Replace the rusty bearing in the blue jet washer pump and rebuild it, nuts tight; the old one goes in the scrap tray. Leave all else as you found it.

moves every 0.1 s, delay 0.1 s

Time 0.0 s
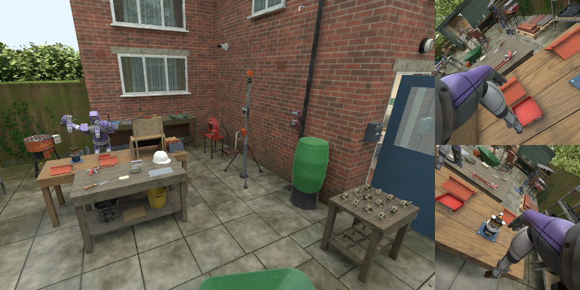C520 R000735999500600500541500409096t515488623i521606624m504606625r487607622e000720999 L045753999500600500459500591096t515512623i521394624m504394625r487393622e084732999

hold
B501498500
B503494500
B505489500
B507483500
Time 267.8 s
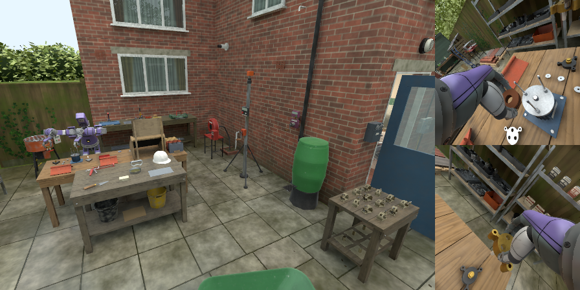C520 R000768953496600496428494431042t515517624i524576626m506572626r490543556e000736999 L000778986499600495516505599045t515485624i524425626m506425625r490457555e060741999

L549519518500502500500t500483497e532514538
L549522518
L548522518501502500500
L549523518
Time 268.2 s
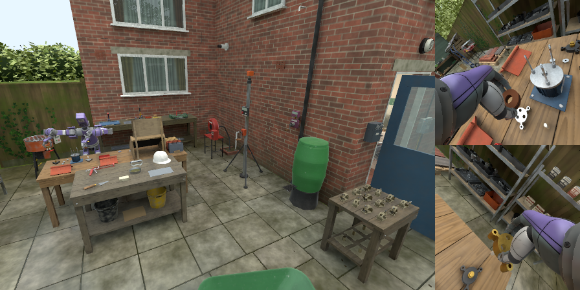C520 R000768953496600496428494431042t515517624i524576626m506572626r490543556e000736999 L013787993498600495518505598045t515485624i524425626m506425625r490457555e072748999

L549522517501501500500
L548522517500502500500e515510541
L548522518e512508541
L548521518501501501500e509508538
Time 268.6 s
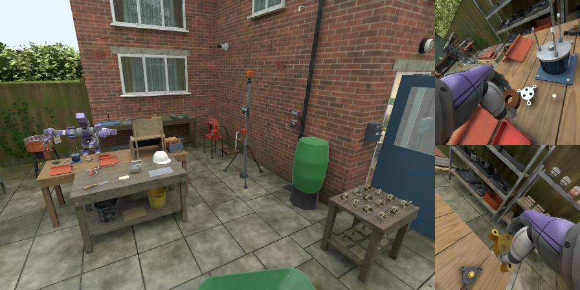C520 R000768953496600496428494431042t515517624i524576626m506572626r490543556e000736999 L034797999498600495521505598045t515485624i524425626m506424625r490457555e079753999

L550522518501501501500e506507534
L548522517501502500500
L545521516
L536520513500501500500
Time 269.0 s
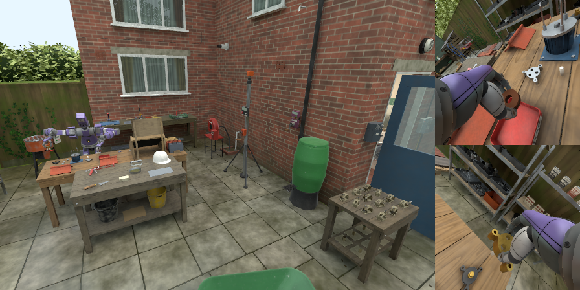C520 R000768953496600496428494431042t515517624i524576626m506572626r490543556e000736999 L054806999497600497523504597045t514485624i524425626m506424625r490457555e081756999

L521518508
L509512503
L503506501
hold
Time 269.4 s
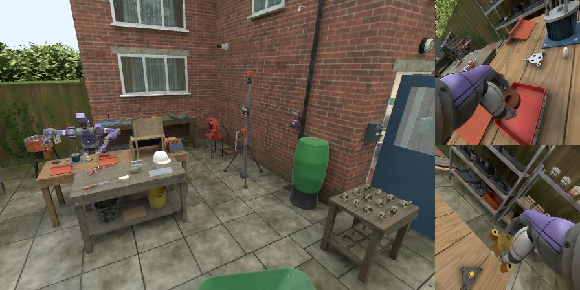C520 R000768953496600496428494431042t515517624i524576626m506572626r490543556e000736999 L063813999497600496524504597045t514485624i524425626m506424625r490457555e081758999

hold
hold
hold
L498508502
L497518504
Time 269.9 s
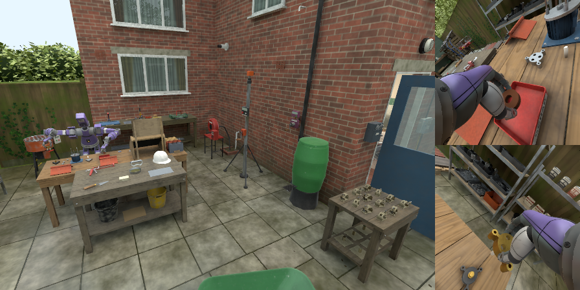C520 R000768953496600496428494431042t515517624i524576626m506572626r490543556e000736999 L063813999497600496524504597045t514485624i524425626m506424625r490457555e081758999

L498524505
L498524504
L499523502
L499522501
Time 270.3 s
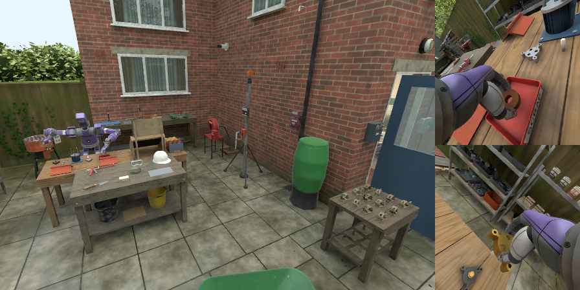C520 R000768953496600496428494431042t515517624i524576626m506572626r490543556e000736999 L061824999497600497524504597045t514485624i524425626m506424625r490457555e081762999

L500519501e499504496
L501515501t502484497i499509498e499503497
L500509501e500500498
Le500501498
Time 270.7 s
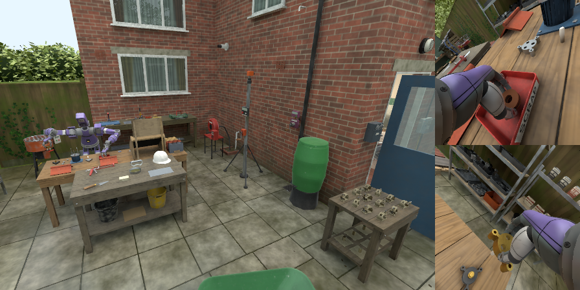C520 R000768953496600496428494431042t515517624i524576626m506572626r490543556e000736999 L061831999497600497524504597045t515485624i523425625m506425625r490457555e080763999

L500499500
hold
hold
Lt501487499i499506499m500505499
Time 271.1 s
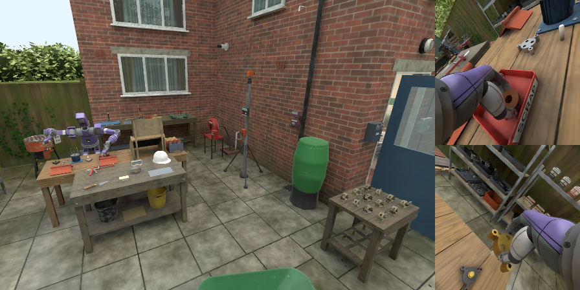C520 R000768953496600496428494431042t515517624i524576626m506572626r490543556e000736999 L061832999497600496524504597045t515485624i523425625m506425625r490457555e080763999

Lt500496500i500502500m500502500
Lt500501500i500499500m500499500
L500498500t500501500i500499500m500499500
L500490500t500501500i500498500m500498500
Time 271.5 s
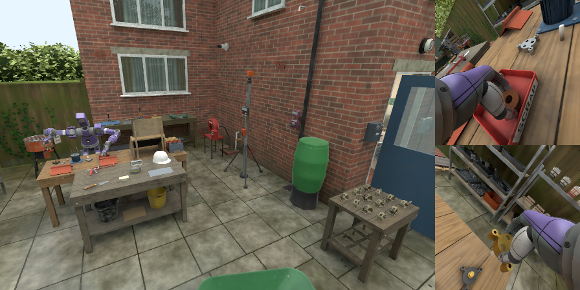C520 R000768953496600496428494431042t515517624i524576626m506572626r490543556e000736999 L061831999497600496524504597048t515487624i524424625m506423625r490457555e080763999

L501481502499498500500i499500500m500500499
L505474512499491500500t500503500i500496500m500496500r500500501
L511472523500483500500t500506500i500491500m500491500r500502505
L516480535500475500500t500505500r500503506
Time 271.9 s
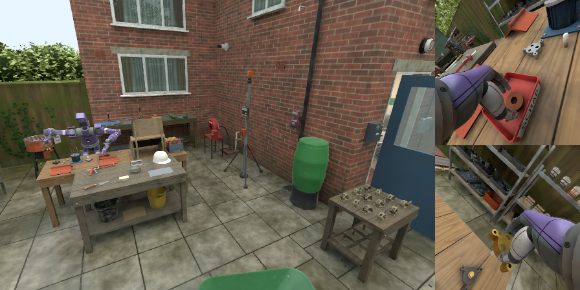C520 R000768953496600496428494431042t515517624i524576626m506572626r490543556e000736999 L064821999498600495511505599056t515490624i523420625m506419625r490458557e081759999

L519490542500468500500r500502507
L521497546500465500500r500501506
L522499547500464500500
L521500545500466500500
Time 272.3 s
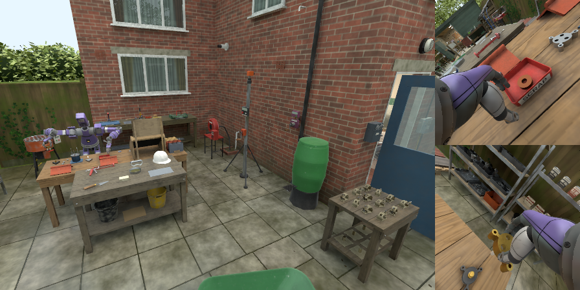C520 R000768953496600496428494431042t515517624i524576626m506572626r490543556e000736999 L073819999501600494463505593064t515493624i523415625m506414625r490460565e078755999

L521501546501465500500
L521501547501464500500
L521500545501465500500
L522501546501466500500e491496520
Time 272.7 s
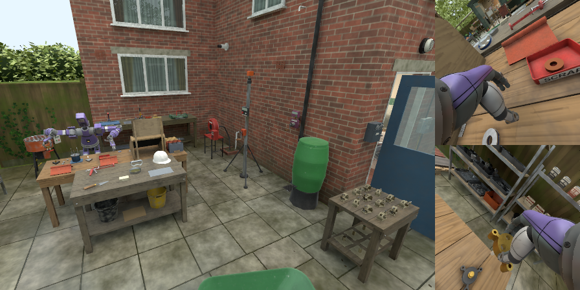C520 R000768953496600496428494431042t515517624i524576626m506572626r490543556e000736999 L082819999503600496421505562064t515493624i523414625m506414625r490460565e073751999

L522501545501466499500e491497517
L520501543501467500500e493498512
L518502539501470500500e494498509
L513506527501480500500e497499505
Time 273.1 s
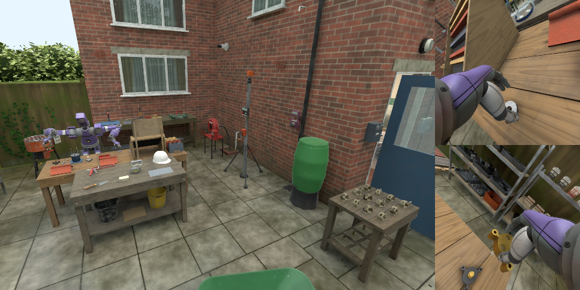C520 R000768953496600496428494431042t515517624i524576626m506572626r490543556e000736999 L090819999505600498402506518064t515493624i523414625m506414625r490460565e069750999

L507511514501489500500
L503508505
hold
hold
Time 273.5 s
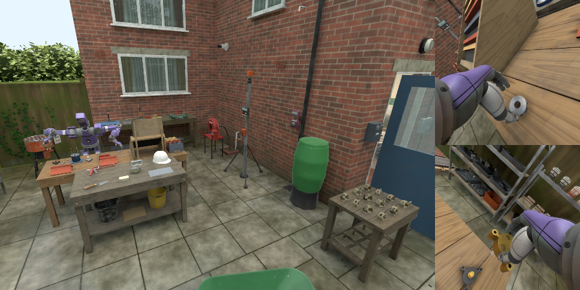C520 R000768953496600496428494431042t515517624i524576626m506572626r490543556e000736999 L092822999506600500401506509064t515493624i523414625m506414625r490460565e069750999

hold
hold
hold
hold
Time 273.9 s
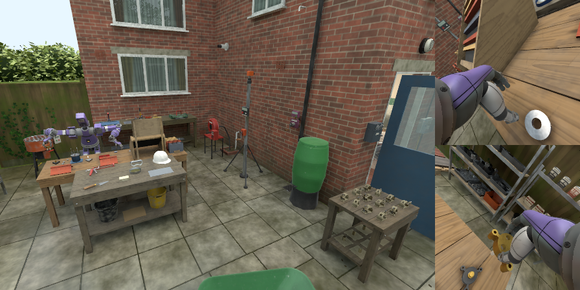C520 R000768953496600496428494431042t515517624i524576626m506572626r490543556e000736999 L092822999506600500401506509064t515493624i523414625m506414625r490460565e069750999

L494500499
L489500498
L488500497
L489500498
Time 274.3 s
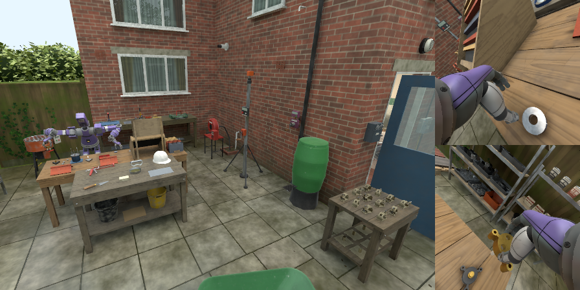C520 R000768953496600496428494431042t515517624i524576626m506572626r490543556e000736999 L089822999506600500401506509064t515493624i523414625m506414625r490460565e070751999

L494500499
hold
hold
hold
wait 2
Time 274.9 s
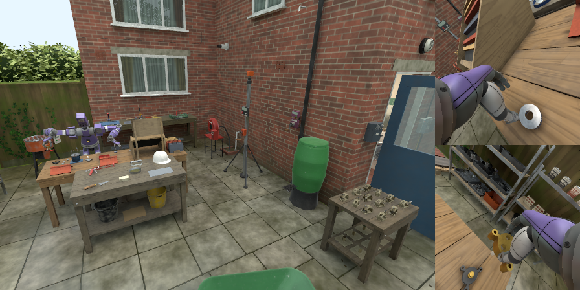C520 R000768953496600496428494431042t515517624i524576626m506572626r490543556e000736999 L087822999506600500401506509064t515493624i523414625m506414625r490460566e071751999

hold
L490500497
L480500493
L478500491
L480501491
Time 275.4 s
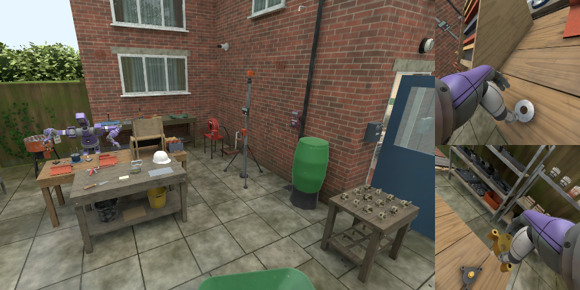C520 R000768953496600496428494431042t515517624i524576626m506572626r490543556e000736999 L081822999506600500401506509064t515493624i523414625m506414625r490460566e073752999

L488501495
L496500499
hold
hold
hold
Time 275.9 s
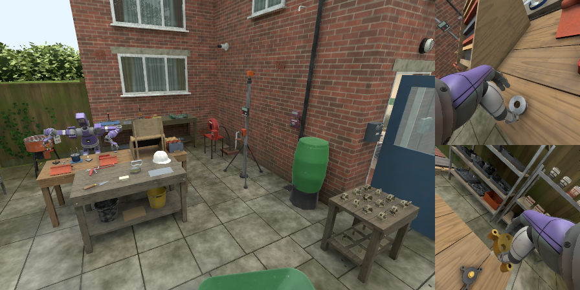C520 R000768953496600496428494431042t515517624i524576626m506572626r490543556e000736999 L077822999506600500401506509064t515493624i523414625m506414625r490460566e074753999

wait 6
L500507501
L500514501
L500519501
L500520500
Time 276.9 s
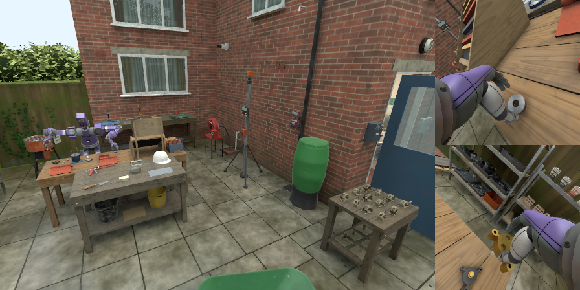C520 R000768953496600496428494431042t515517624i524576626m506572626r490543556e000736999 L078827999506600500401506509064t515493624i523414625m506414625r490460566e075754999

L500519500
Rt499523495 L500515501t500497500i500503500m500503500
L500507501t500491500i500508500m500508500
L500502500500499500500t500488500i500512500m500512500
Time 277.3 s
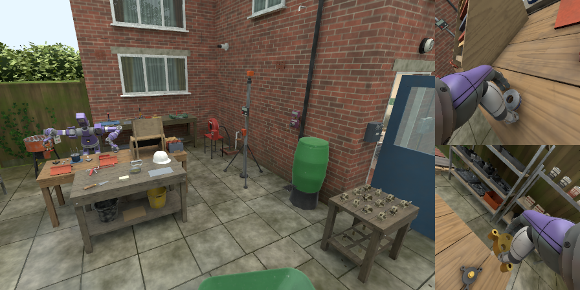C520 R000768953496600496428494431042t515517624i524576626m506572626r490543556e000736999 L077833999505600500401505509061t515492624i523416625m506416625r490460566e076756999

Lt500488500i500511500m500511500
Lt500491500i500499500m500505500
Lt501497500i500501500m500500499
Lt502490499i500504499m500503499r500499498
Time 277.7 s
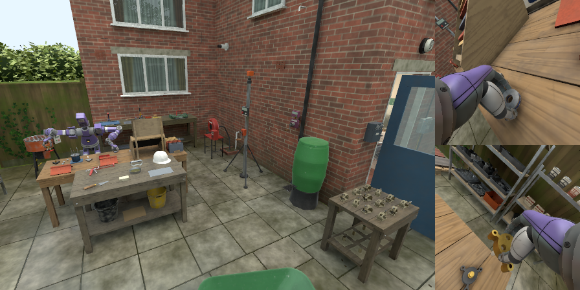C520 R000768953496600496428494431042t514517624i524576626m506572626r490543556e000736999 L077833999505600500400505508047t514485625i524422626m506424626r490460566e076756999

Rt502523495 Lt502485498i499509499m500507498r500500497
hold
L500499500t501483497i499510499m500509498r500500497
L500490499500501500500r500500497
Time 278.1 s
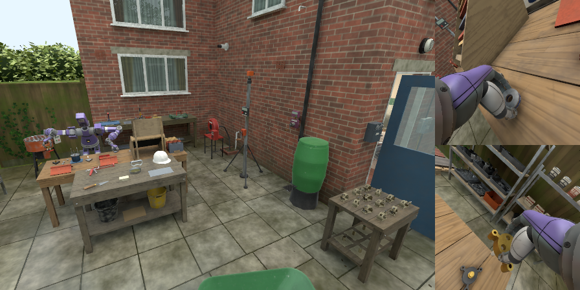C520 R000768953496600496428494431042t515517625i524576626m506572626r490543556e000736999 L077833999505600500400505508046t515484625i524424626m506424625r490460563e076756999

L500478495500502500500
L500466484500507500500r500499497
L499458472500512500500
L498456466500514500500
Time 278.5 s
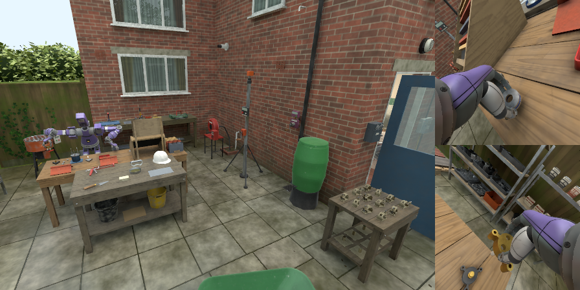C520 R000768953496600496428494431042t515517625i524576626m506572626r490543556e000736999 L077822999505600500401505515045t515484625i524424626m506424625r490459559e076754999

L498456464500514500500r500499498
L498457465500514500500
L498456464500515500500
L498456465500515500500t502483497r500499499
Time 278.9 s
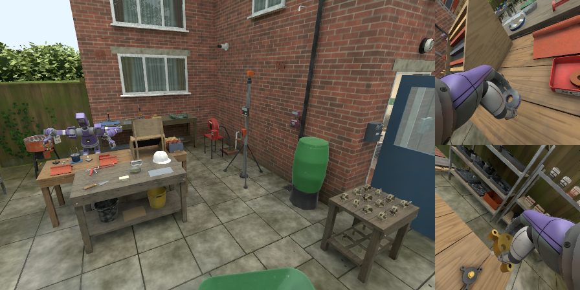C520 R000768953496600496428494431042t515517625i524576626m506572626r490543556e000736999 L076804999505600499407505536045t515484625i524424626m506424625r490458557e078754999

Re500500500 L498457465499514500500e506491475
L496458464499514500500
L491459464499515500500
L481465464500517500500
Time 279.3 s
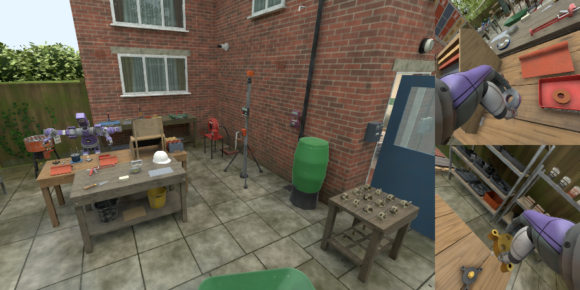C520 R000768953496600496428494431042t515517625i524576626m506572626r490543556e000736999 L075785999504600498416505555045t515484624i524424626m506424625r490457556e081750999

L472472464500517500500
L462482467500517500500e500491462
L456491472499515500500e498491463
L451496474499515500500e496493462
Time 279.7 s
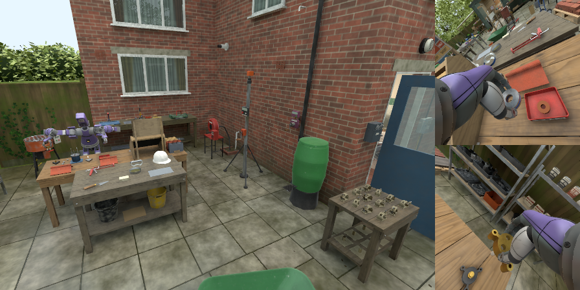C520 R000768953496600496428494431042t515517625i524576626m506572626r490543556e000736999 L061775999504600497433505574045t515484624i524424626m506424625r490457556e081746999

L451500476500515500500e494496462
L449499475500515500500e491496459
L449500475500514500500e489495459
L450500476499514501500
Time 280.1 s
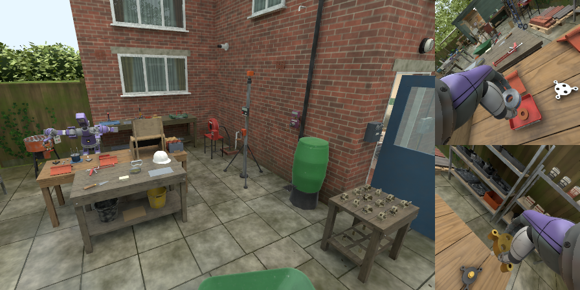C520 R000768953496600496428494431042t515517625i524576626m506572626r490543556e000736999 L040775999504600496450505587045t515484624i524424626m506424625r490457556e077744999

L450500476499514501500
L450500476500515500500
L451499476500514500500e479495463
L451499476500514501500
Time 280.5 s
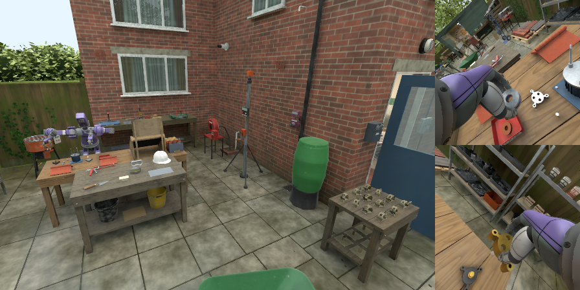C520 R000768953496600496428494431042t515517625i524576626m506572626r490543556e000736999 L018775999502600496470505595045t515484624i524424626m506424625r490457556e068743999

L451499476499514500500
L449499475499515500500
L449499475500515501500e469498468
L451499476500514501500e469497472
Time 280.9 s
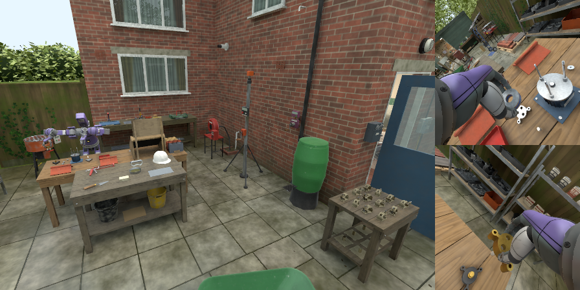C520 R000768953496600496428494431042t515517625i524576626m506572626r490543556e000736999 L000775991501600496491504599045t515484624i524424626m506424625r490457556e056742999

L452499477499514500500e468499474
L457501479499513500500e469502477
L465504483499510500500e475504483
L479507489499506501500e485506490
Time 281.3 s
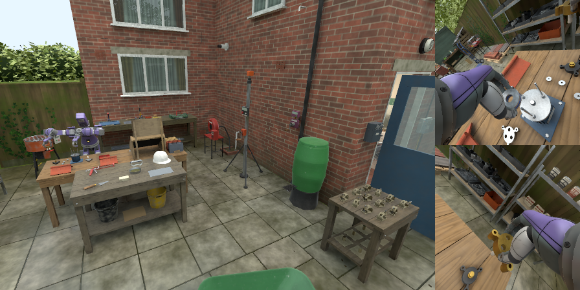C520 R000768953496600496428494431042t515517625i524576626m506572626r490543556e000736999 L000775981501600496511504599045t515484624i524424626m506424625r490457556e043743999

L491511495e496506497
L499508499
Rt502524495 L500503501500501500500
hold
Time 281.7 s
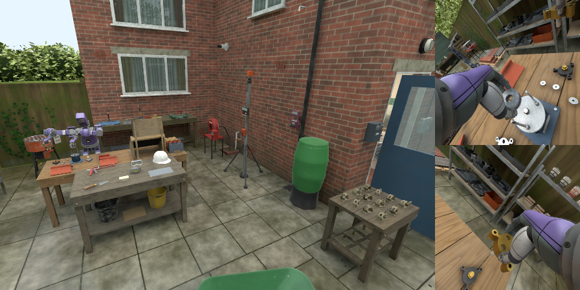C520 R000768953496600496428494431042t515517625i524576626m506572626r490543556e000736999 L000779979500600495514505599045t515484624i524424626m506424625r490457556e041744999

hold
hold
hold
hold
L501499500500499502500
